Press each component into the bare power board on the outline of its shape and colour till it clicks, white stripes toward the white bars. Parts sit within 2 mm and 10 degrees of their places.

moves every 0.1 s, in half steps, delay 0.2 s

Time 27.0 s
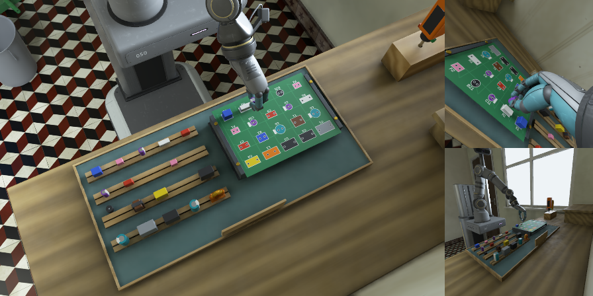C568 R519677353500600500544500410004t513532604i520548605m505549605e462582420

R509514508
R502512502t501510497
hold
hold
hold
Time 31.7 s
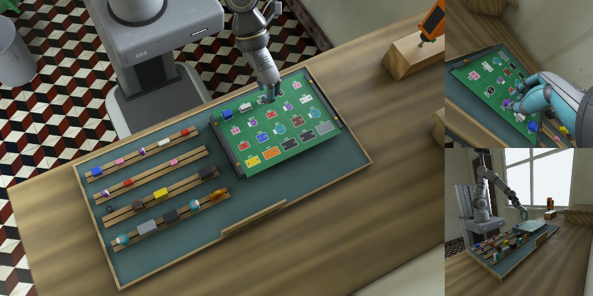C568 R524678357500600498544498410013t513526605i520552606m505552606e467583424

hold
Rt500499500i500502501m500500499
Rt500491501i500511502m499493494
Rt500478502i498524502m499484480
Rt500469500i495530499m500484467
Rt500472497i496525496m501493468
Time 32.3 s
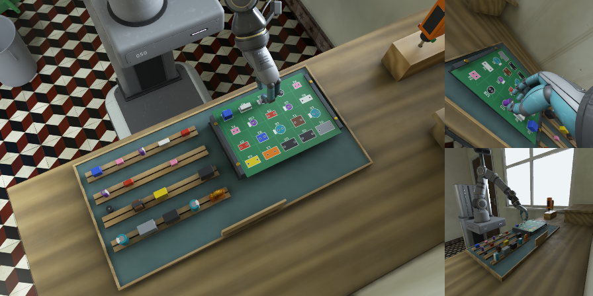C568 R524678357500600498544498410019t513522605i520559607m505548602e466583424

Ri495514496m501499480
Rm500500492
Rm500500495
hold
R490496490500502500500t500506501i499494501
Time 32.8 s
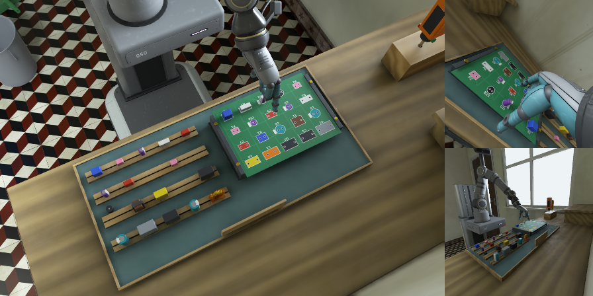C568 R524678357500600498544498410059t512490603i514588604m505536565e466583424

R470488475500508500500t500511501i499488501
R444484456500522500500t500513501i499488501
R419484436500540500500t500512500i500492499
R403488425500554500500t500511500i500492499
R395490417500562500500t500512500i500490500
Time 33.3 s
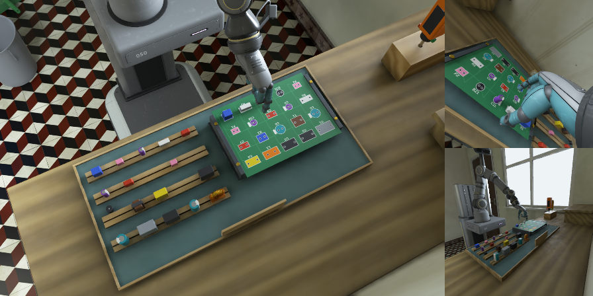C568 R518677353500600498537498407042t513501605i512575606m505537562e464582422

R391494414500564500500t500512500i500488500
R389496414500564500500t500510500i500488500
R389498414500564500500t500508500i500494500
R389498414500566500500t500502500i500495500
R391500414500566498500t500503500
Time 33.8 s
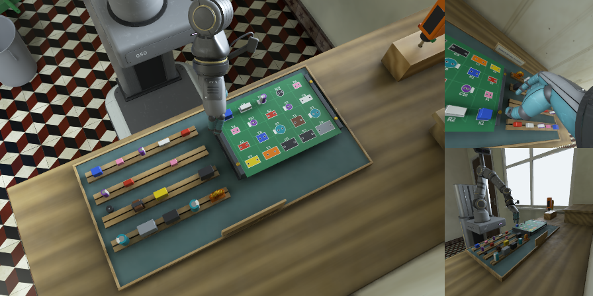C568 R496675336499600499494499400018t513518605i512560606m505536562e466583420

R391502414500564498500t500503499i500495499
R389504416500564500500t500502500i500499500
R389504416500564500500
R389506416500564500500
R391508416500564498500
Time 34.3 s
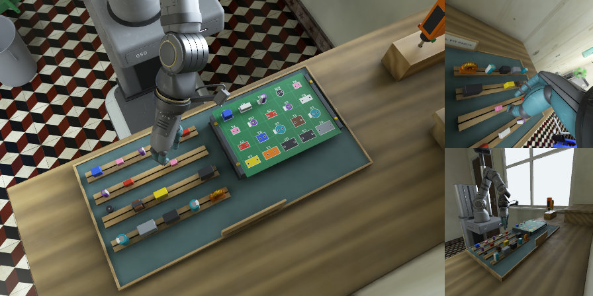C568 R473675318500600500449499414012t513522604i513556605m505536562e476588411

R394512419500562500500
R403514425500558500500
R419516438500546500500
R436516452498530500500
R456518466
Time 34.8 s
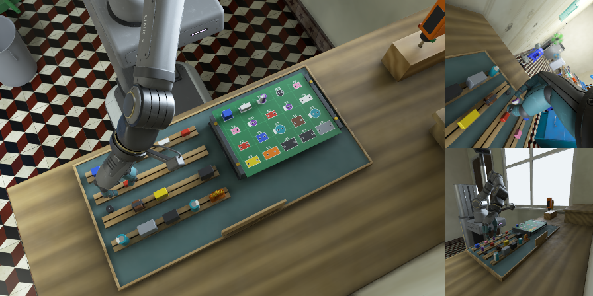C568 R452677301500600500417500445012t513522605i513557606m505536562e481599392

R473516480498506500500
R488514491
R495510497
R498508500
hold
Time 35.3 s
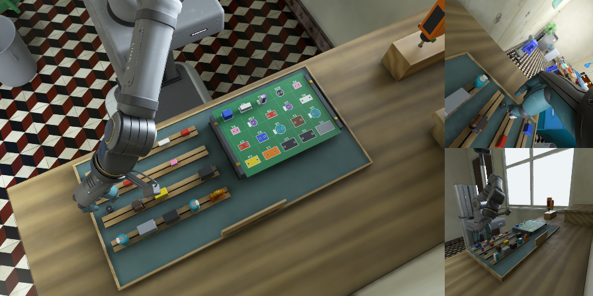C568 R444681296500600500412500453012t513522605i513557606m505536562e479606383

hold
hold
hold
R500512500
R498524500498500500500
R498538500496500497500
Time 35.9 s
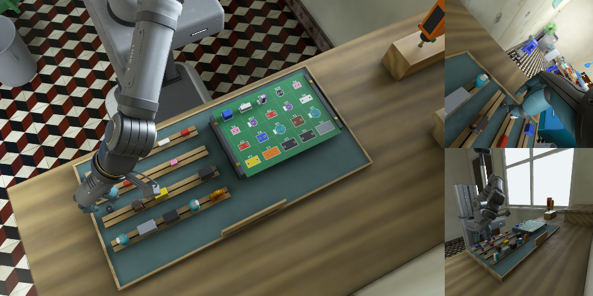C568 R444681296500600500412500453012t513522605i513557606m505536562e479606383

R498544500
R498540500
R500532500t500503500i500496500
R500520500t500505500i500494500
R500512500t500505500i501494500
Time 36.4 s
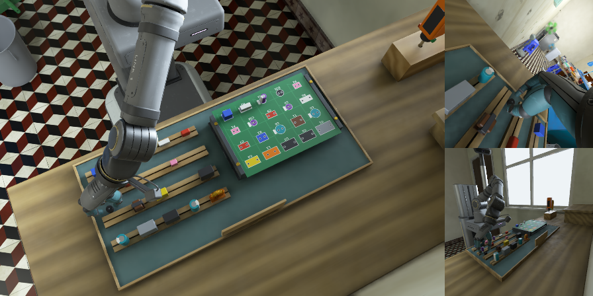C568 R444689296501600498412500453012t513522605i513557606m505536562e480608381

Rt500505500i501493500
Rt500505500i501494500
Rt500502499i500497499
R500500500t501506498i501494497m500500499
R500494500t501510497i502490496m500500497
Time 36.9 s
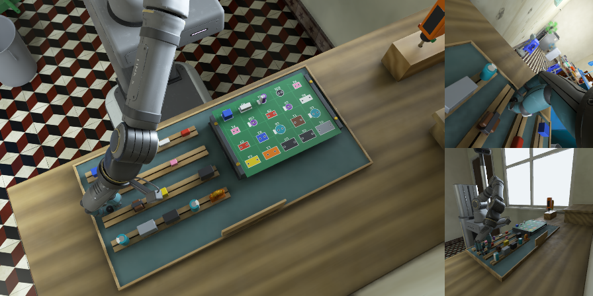C568 R444691296502600498412500453004t513527605i513550606m505536562e480610380

R504484503500498500500t501512496i502489496
R518470514500488500500m500500497
R537460528500474500500m500500497
R560458545500448500500i501489496
R578462557502424500500m500500497
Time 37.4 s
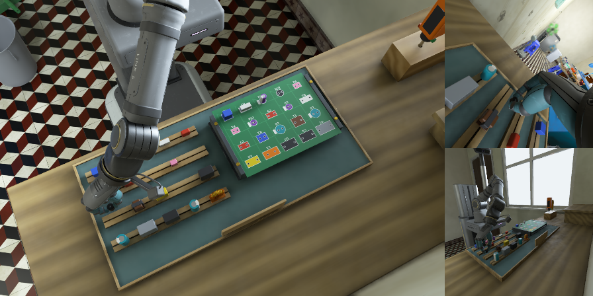C568 R446688297501600498413500450002t513528604i514549605m505537559e480608382

R591468566502406500500
R596474571502400500500
R596476571500398500500m500500498
R598480571500398500500
R594482568500402500500
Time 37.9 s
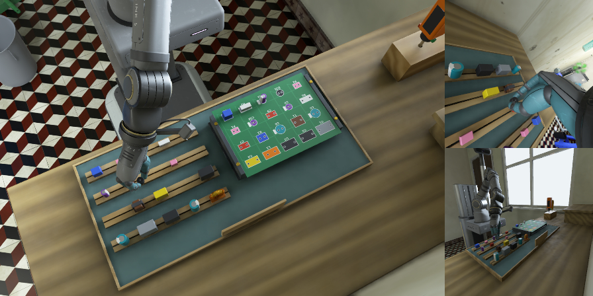C568 R463681309502600500455500411003t513528604i513549605m505537556e475592398

R592482568500404500500m500501498
R587482565500408500500
R584482560500412500500
R584484560500412500500
R591486564500408498500
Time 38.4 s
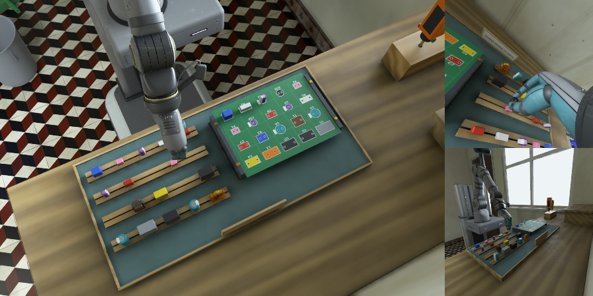C568 R482678324501600501523501403003t513528604i513549605m505538553e457583407

R597486565500402498500
R600488568501400496500
R602490568501398496500
R602492570503398496500
R602494570503398496500
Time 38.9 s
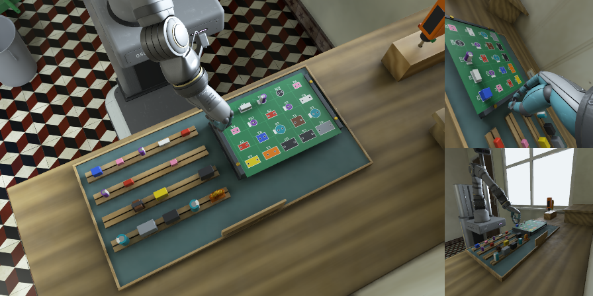C568 R501676338499600500579501439003t513528604i513549605m505538553e451582409

R602500572503398496500
R598504569503398496500
R594510568500400498500
R585516563500414498500
R569524551500436498500
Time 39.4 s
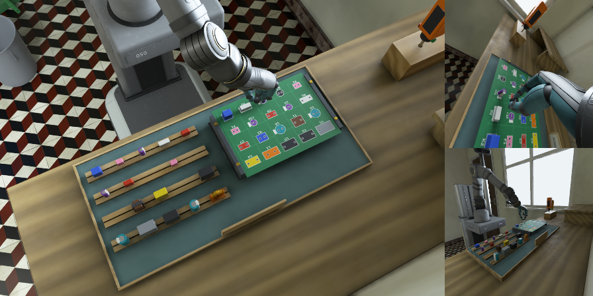C568 R522676353499600500600501509003t513528604i513549605m505538553e453586399

R548526536500460498500
R529526520
R512522509
R504516503
R500508500
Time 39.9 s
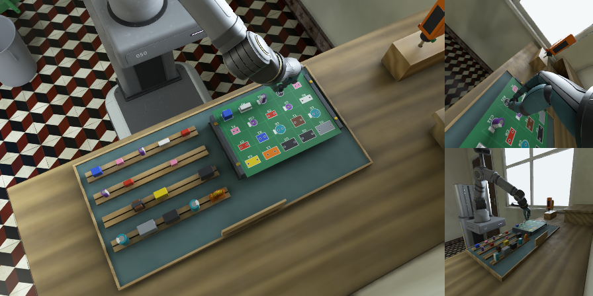C568 R534681362500600500589500545003t513528604i513549605m505538553e459592389

hold
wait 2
R500506500500500502500
R502510502501500504500
R502514502
R500512500
